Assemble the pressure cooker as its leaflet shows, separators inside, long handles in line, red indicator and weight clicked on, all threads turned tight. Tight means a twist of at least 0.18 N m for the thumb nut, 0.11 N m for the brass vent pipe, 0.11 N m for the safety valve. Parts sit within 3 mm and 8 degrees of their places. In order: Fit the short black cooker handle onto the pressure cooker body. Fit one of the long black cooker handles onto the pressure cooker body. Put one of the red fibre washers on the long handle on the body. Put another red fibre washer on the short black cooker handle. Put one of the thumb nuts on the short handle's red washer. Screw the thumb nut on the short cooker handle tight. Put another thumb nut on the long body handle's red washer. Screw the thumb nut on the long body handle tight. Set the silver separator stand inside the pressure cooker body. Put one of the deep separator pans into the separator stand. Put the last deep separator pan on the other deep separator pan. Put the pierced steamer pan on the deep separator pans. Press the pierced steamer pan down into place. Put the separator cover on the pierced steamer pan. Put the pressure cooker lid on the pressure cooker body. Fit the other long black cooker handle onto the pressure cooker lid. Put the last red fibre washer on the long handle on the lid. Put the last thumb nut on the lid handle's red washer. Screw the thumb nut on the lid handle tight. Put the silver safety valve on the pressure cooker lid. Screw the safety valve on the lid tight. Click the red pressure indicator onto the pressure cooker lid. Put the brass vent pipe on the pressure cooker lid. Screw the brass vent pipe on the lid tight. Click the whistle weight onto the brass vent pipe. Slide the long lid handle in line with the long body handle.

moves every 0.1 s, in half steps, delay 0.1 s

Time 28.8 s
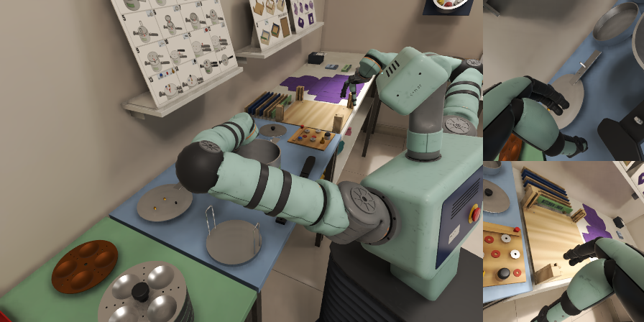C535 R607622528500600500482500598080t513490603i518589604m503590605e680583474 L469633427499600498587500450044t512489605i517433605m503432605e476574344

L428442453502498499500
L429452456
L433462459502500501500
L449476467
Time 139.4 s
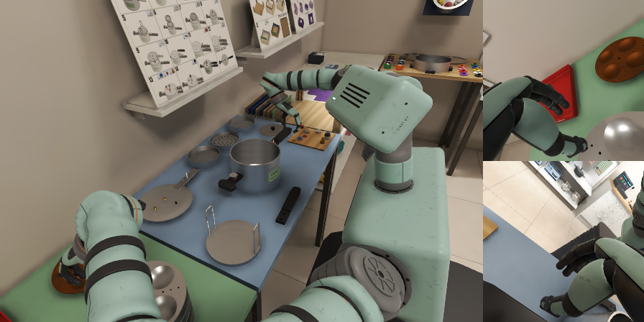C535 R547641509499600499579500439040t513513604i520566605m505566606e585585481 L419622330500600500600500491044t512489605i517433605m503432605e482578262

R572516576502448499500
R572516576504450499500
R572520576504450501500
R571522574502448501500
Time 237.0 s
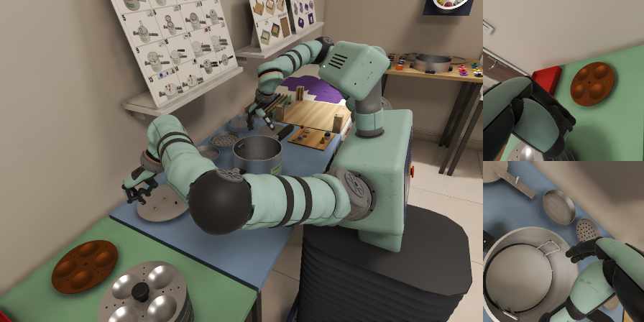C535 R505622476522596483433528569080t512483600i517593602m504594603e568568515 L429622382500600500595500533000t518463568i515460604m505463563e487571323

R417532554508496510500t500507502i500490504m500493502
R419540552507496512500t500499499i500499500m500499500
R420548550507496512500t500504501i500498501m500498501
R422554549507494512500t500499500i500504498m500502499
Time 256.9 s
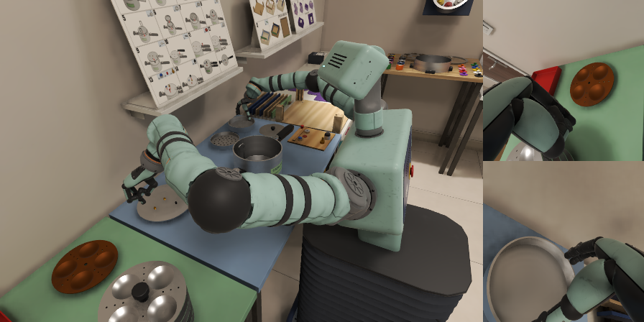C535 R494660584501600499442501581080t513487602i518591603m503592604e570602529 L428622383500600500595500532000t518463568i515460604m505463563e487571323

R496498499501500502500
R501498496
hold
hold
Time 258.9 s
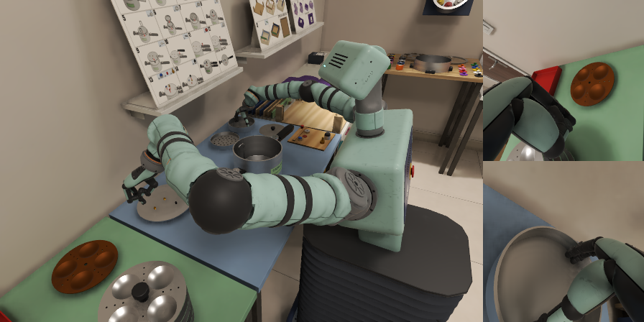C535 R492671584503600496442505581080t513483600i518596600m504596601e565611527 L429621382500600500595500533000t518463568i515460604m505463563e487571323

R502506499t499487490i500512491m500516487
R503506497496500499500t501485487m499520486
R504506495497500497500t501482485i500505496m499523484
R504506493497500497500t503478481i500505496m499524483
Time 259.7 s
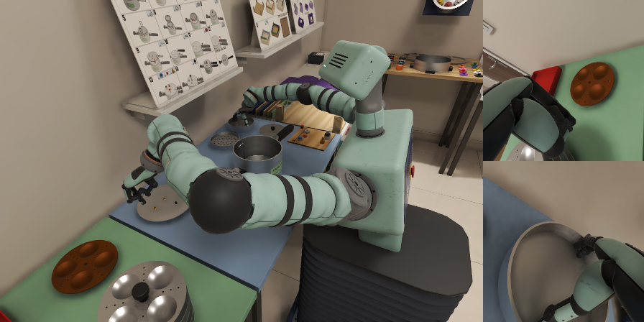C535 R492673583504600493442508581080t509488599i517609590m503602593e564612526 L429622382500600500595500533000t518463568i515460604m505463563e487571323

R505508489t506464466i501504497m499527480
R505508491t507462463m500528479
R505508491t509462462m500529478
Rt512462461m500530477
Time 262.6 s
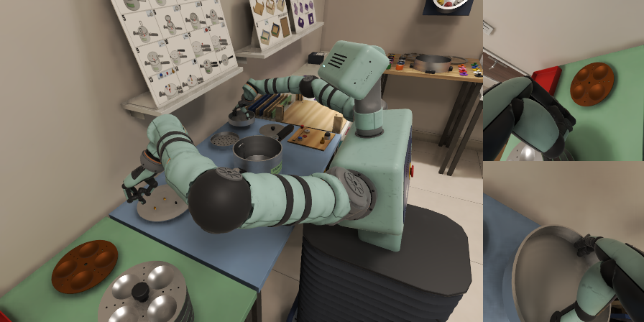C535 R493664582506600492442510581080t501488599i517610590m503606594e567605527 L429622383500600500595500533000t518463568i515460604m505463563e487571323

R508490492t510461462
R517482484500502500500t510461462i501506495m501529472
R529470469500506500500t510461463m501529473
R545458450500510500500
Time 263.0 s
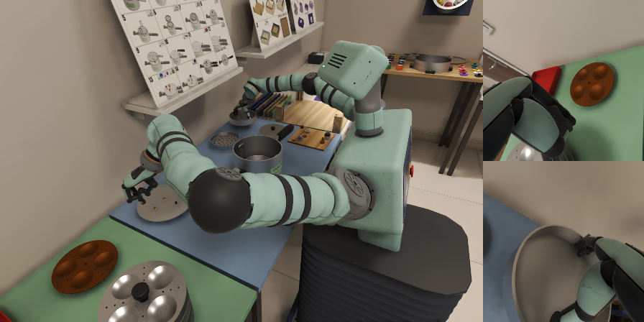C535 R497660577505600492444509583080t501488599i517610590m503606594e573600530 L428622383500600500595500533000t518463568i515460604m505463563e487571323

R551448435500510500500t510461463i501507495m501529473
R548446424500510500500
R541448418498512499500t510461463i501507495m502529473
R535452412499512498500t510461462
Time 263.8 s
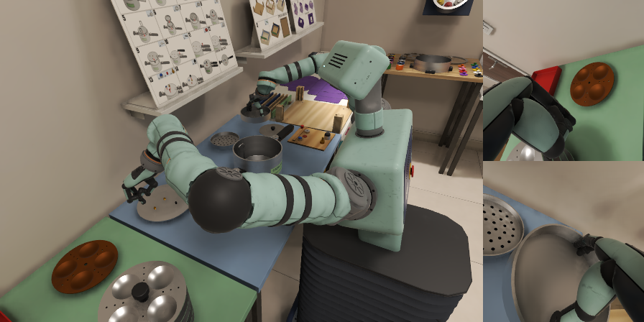C535 R510641539503600492460508591080t501489599i519610590m505607594e592580530 L429622383500600500595500533000t518463568i515460604m505463563e487571323

R499470398498510499500t510461462e470468481
R495474397500510500500t510461462i500506494m499528472
R493478396501512498500t510461462
R489480397499512498500t510461462
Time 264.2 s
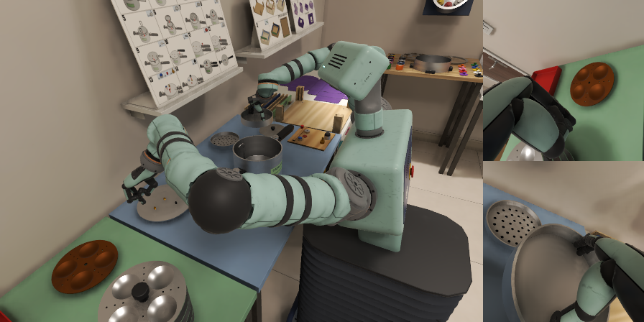C535 R509637520502600493467508594080t501489599i518610589m504607594e585574525 L429622383500600500595500533000t518463568i515460604m505463563e487571323

R489484397498512499500t510461462i500507495
R489488395500512500500t510461462
R491490396501512498500t510461462i500507496
R495492397501510498500t510461462
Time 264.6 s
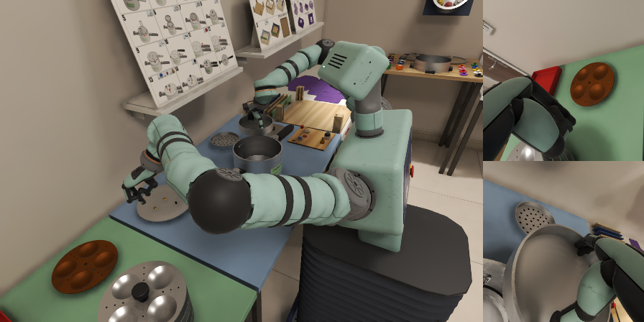C535 R506634497502600493476508597080t501489599i517610589m503607594e571569517 L428622383500600500595500533000t518463568i515460604m505463563e487571323

R497492399500510500500t510461462
R501494407498510499500t510461462i501506495
R504496426498508499500t510461462
R505496452500506500500t510461462
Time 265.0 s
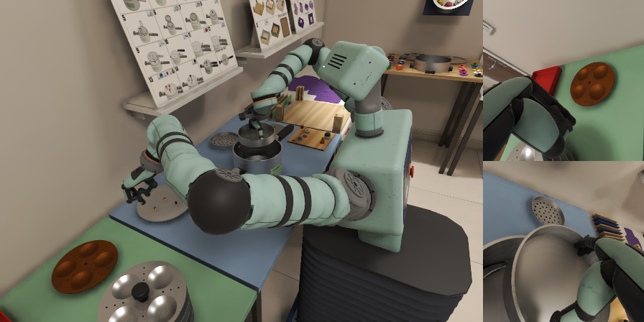C535 R506634477501600493483507598080t501489599i517610590m503607594e559566507 L428622382500600500595500533000t518463568i515460604m505463563e487571323

R505496474t510461462i502506494
Rt510461462
Rt510461462
Rt510461462
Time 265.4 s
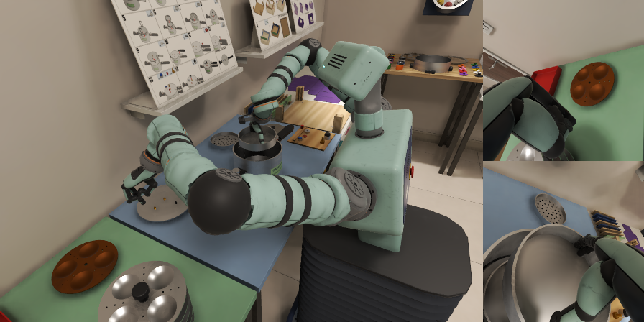C535 R506634473501600493485507599080t501489599i518610589m504607594e557565505 L428622382500600500595500533000t518463568i515460604m505463563e487571323

Rt510461462
Rt510461462
Rt510461462
R503498503t510461462
R503498505t510461462
Rt510461462
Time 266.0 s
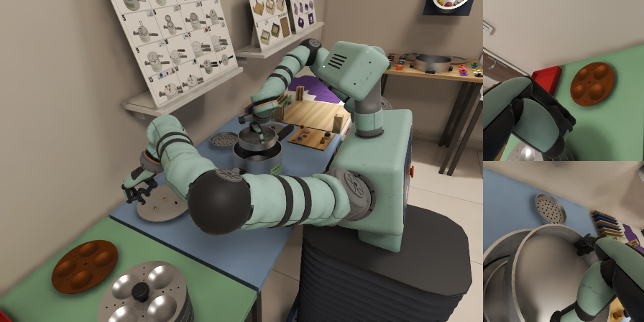C535 R506634474502600493484507599080t501489599i518610589m504607594e558566505 L428622382500600500595500533000t518463568i515460604m505463563e487571323

R502496501t510461462
Rt510461462
Rt510461462
R504500501t510461462
R504522501499500502500t510461462
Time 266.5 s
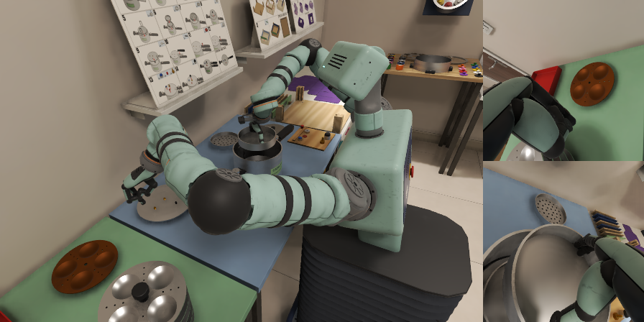C535 R506634474502600493484507599080t501489599i518610589m504607594e557566505 L428622382500600500595500533000t518463568i515460604m505463563e487571323

R502546499t510461462
R502560499t510461462i501506495
R502566501t510461462i501506496
R503568503t510461462m499528473
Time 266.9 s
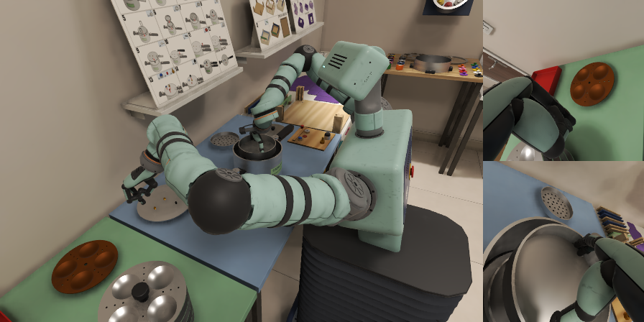C535 R506647474501600493484508598080t501489599i518610589m504607594e553573506 L428622382500600500595500533000t518463568i515460604m505463563e487571323

R505564504t510461462
R507548506t510461462
R509530511t510461462
R508518508t510461462
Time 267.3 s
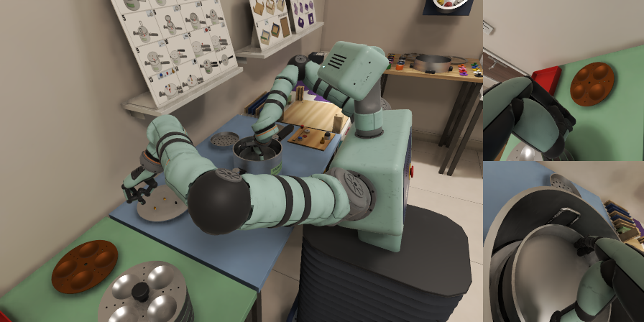C535 R506659475501600492484508598080t501489599i517610590m503607594e550580508 L428622382500600500595500533000t518463568i515460604m505463563e487571323

R503510503t510461462
Rt510461462i502506495
Rt510461462
Rt510461462
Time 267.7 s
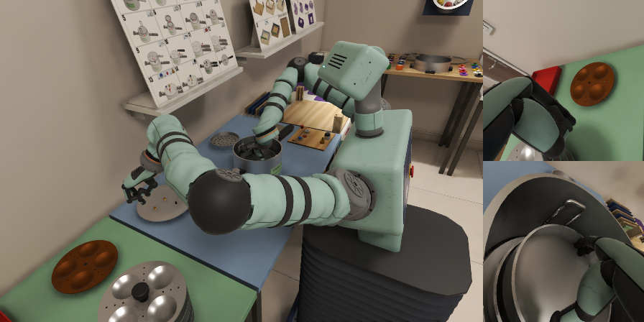C535 R506661475501600492484508598080t501489599i517610590m503607594e549581508 L428622382500600500595500533000t518463568i515460604m505463563e487571323

Rt510461462
Rt509481490i501500500m500503497
Rt509482491i500497502m500502498
Rt510487496i500491508m500498502
Rt505496500i500488509m500494506
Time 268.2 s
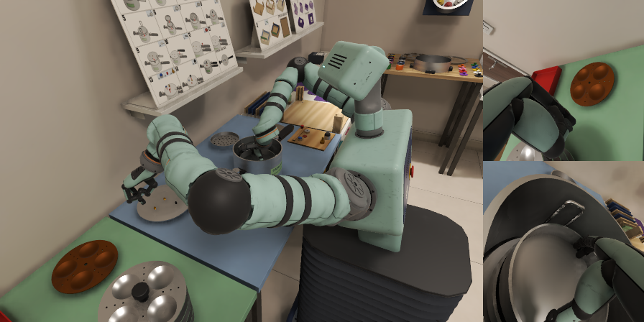C535 R507660475501600493484507598080t508485599i518607593m503601596e549581508 L428622382500600500595500533000t518463568i515460604m505463563e487571323

Rt502503503i500480512m500490507
Rt503505504i500487508m500494506
Rt502505503i500491504m500492505
Rt504503502i500496502m500490505
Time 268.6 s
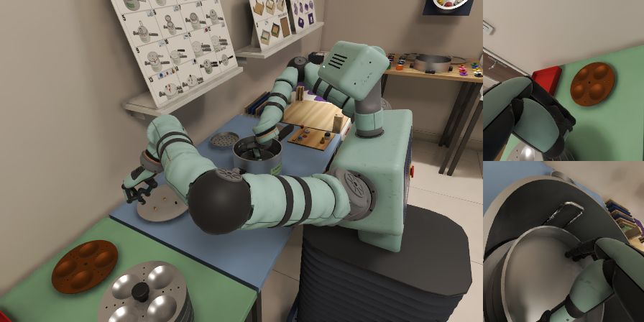C535 R506660475501600493484507599080t512489603i518590604m503597602e549581508 L429622382500600500595500533000t518463568i515460604m505463563e487571323

Rt501501500m500489504
Rm500487504
Rt499500500i501500500m500487504
R504502499m500486504
R504492499i500501500m500485504
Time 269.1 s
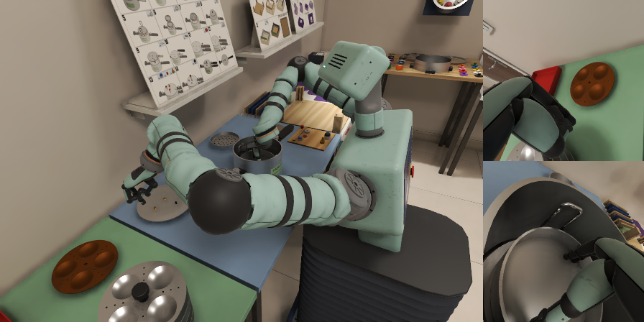C535 R506660476501600494484506599080t513489603i518588605m503595604e549580507 L428622382500600500595500533000t518463568i515460604m505463563e486571323

R502476499m500485503
R502448499m500492501
R504426501m500505499e526466505
R504420501m500508498
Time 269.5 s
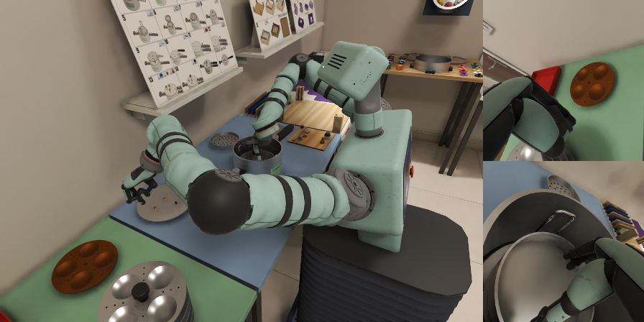C535 R506652475501600493484507598080t513489603i518589604m503580607e553575508 L428622382500600500595500533000t518463568i515460604m505463563e487571323

R504426499498500499500m500508498
R502444501
R502466501
R502484501m500501500
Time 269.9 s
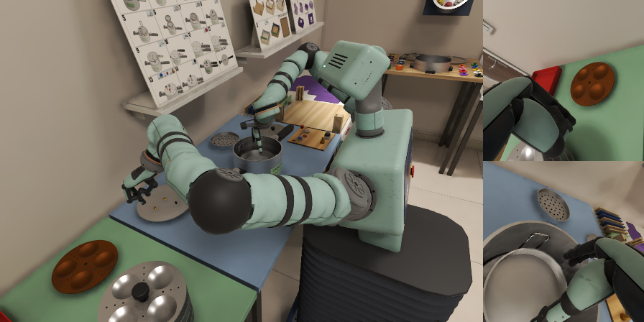C535 R507638475501600492484508598080t513490603i518589604m503589605e558568507 L429622382500600500595500533000t518463568i515460604m505463563e487571323

hold
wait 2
Rt500499500i500501500
Rt500494498i500507497m500504498
Rt498487493i500514492m500511494
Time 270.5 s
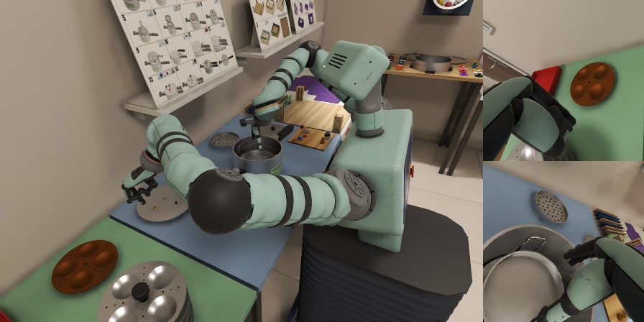C535 R507637475501600492485508598080t513488603i518591604m503590605e558568507 L428622382500600500595500533000t518463568i515460604m505463563e487571323

Rt499483489i500516489m500517489
Rt500484488i500515489m500517488
Rt500490491i500511491m500512490
Ri500506494
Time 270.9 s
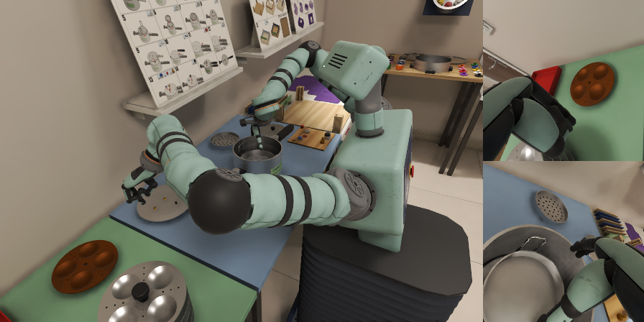C535 R507637475501600492484508598080t512470591i518608592m503608593e558568507 L428622382500600500595500533000t518463568i515460604m505463563e487571323

hold
Rt501499499
R500490506t501505504i500490507m500494505
R498480516t501510508i500487509m500488509
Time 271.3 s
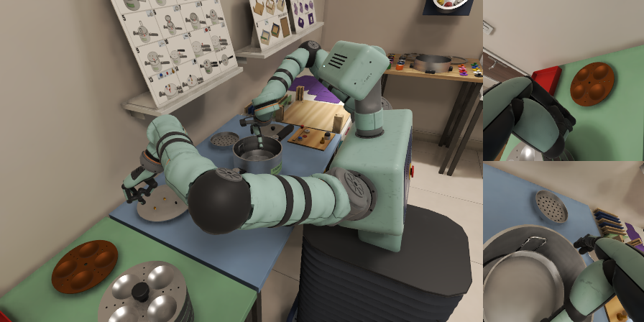C535 R506636476501600492484508598080t513470591i518606593m503608593e558567507 L428622382500600500595500533000t518463568i515460604m505463563e487571323

R494474538502496501500t500511509i500488509m500488509
R490472568502494501500t500509506i500489507m500488508
R487480592502494501500t500505503i500495504m500490506
R482496603503494503500t500504502i500495503m500496503
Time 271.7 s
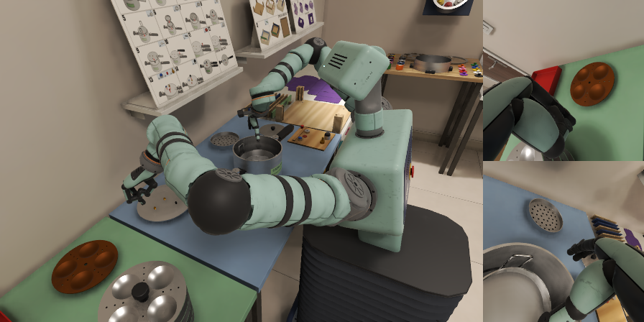C535 R503632490501600493481507598080t513480598i518595601m503595602e566566512 L428622382500600500595500533000t518463568i515460604m505463563e487571323

R478512602504492501500t500505503i500496502m500496502
R474524601504492501500t500505503i500498501m500501500
R469530597503494503500t500503501i500493503m500496501
R462536591503492503500t500495497i500499501m500499501
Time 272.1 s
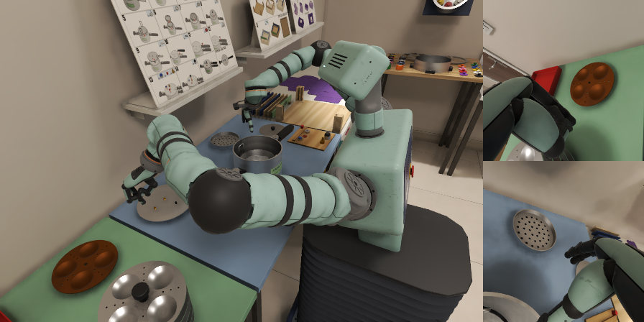C535 R496638514501600495475505597080t513486601i518590604m503592604e570572519 L428622382500600500595500533000t518463568i515460604m505463563e487571323

R457542588504492501500t500502501
R454548583506492502500t500510503i500496501m500498500
R450550577505494504500t500501500i500501499m500501500
R443552571503494505500t500502501i500500499m500499500
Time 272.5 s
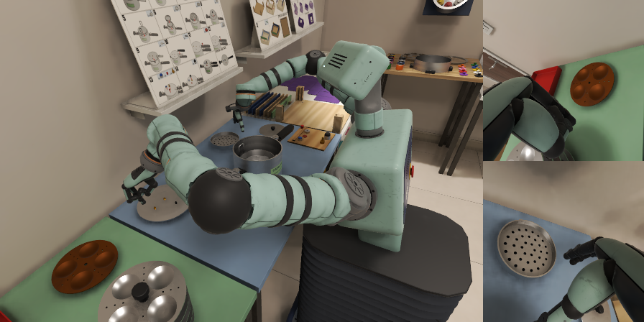C535 R486647531502600497470503595080t513490603i518587605m503591604e565582521 L428622382500600500595500533000t518463568i515460604m505463563e487571323

R441552565503492503500t500497499i500504498m500501500
R443550557503492503500
R453542541503494505500
R468528524i500501500
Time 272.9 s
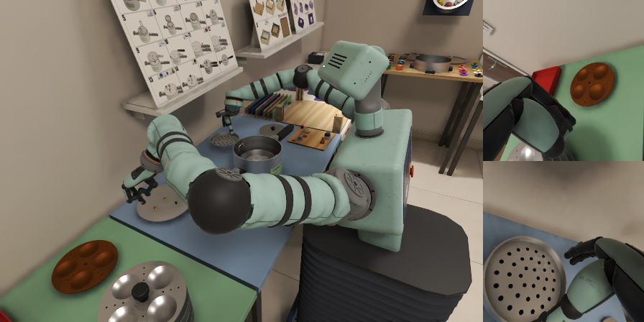C535 R473659544501600499465502594080t513488602i518591603m503591604e555594518 L428622383500600500595500533000t518463568i515460604m505463563e487571323

R484514512503498503500
R495504503
hold
hold
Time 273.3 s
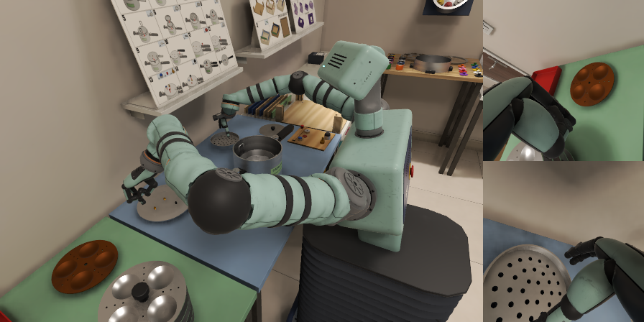C535 R471660545500600500464500593080t513487602i518592603m503591604e553597517 L429622382500600500595500533000t518463568i515460604m505463563e487571323

hold
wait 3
R503496497
hold
R502498499
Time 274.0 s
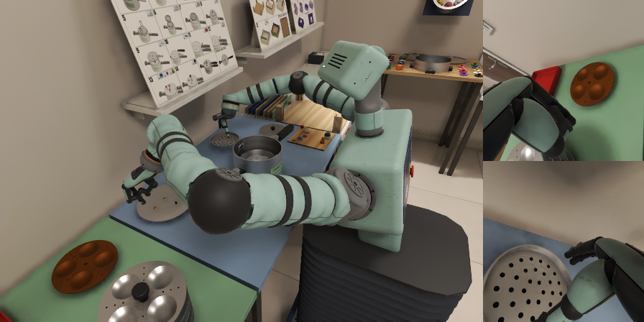C535 R471660545500600500464500593080t513487602i518592603m503591604e553597517 L428622382500600500595500533000t518463568i515460604m505463563e487571323

hold
R504502501
R504528501494500498500
R504552501490500497500
R504544501
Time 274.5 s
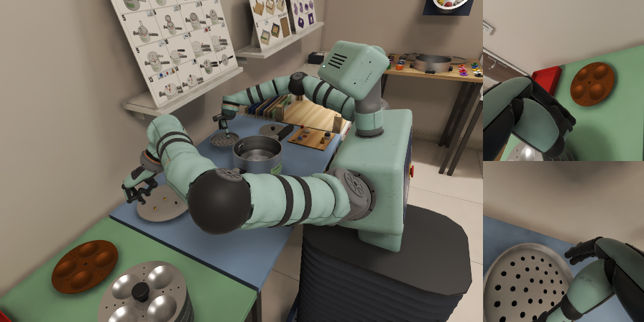C535 R471665545501600497465503593080t513487602i518592603m503591604e552601517 L429622382500600500595500533000t518463568i515460604m505463563e487571323

R504522501
R504510499
R504510499500500500500t500496498i500503498m500504498
R502508499498500499500t500491495i500509494m500510494
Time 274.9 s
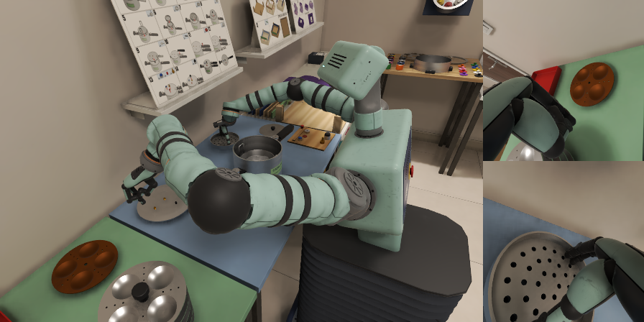C535 R471671545501600496464504593080t513487602i518592603m503591604e551603517 L428622382500600500595500533000t518463568i515460604m505463563e487571323

R502508501496500499500t500487492i500514490m500513491
R501508502496500499500t498485489i500516488m500517488
R504506501496500499500t499489491m500515488
R504506499494500498500t501487490m500519486
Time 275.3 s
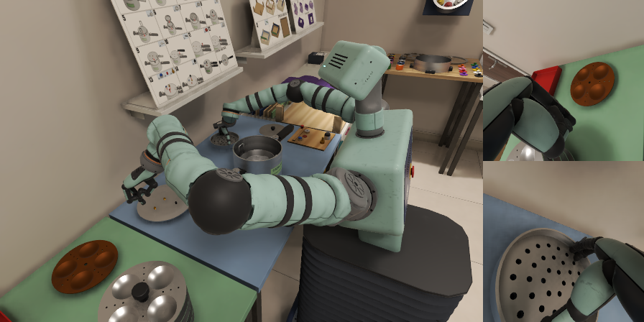C535 R471672545502600494464506593080t511482599i518604594m503600597e551605516 L428622382500600500595500533000t518463568i515460604m505463563e487571323

R502508499t503483486i500508495m500519486
R503508497496500499500t503479482i500508495m500520486
R502508494495500496500t504477480i500508495m500520487
R502508494t504473477i500508494m500520487
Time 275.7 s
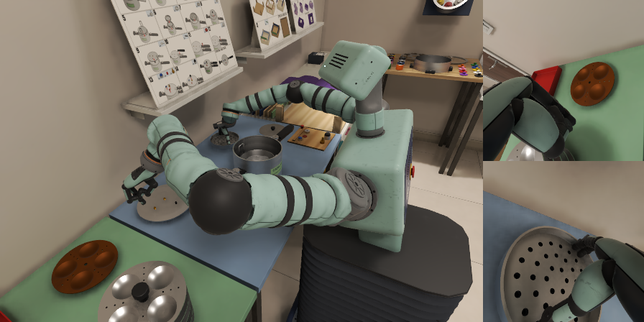C535 R471673544502600493465508593080t511486599i518607592m503604591e550605515 L429622382500600500595500533000t518463568i515460604m505463563e486571323

R502508494t504470474m501520487
R502510494t504468471i501507494m501520487
R502510492t504466468i501508493m501521487
R503510490t505464465m501522487
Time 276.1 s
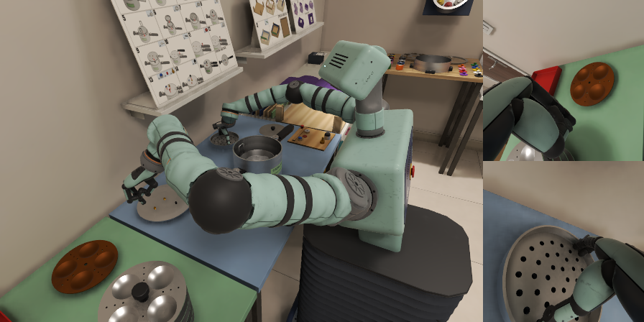C535 R471673544503600492465508593080t510486599i517608591m503605591e550605515 L429622382500600500595500533000t518463568i515460604m505463563e486571324

Rt506464464i501509493m501523486
R502510492494498498500t508463463m501524486
Rt510463462i501510492m501525484
Rt513463462i501510492
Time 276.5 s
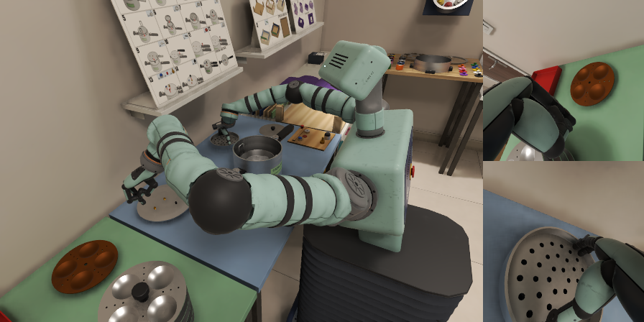C535 R471673543503600492465508593080t504487599i517608591m503607592e549605515 L429622382500600500595500533000t518463568i515460604m505463563e486571323

hold
Rt514462462i502511491m502524482
Rt513462462
R503508497t513462462i502511490m503524481
R503504497t512462462i502511490
R503496497t512462462i502512490m503524480
R505488497i502512490
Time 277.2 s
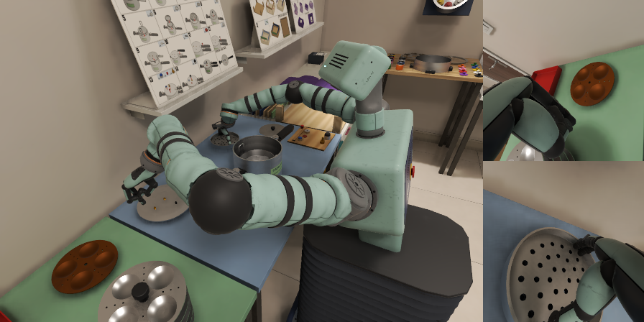C535 R471672543503600492465509593080t502487599i518608591m503608593e549605515 L428622382500600500595500533000t518463568i515460604m505463563e486571323

R505474497t512462462m502525479
R504462499t511462462i501513488m502525478
R504460499t512462463
R504464499t511462463i500514487m501526477
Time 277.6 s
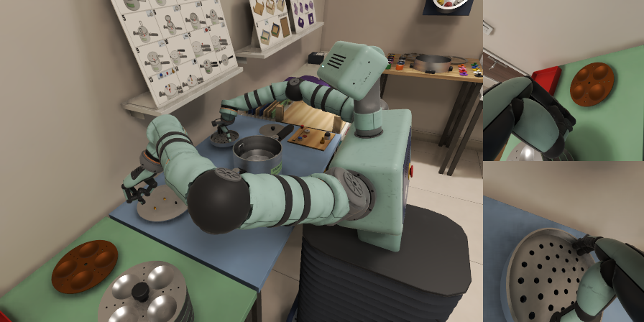C535 R471667543504599490465510593080t501487599i519608591m504608593e551601516 L428622382500600500595500533000t518463568i515460604m505463563e487571323

R504478499m501526476
Ri500514487
Ri500515486m501526475
Rt511462463m501527475
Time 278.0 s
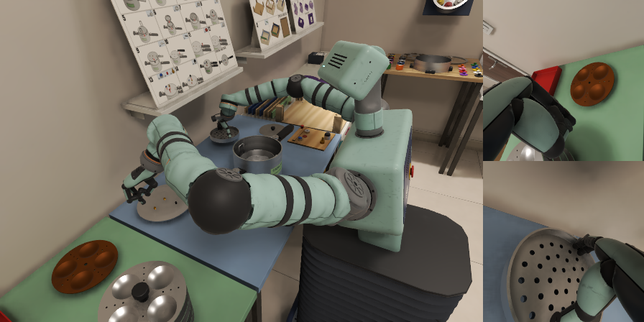C535 R471664542504599490465511593080t501487599i518608591m504608593e551600516 L428622382500600500595500533000t518463568i515460604m505463563e487571323

Rm501527474
R505496497i500515486
R510496486i500515485
R519490470502502501500t510461462m501526474
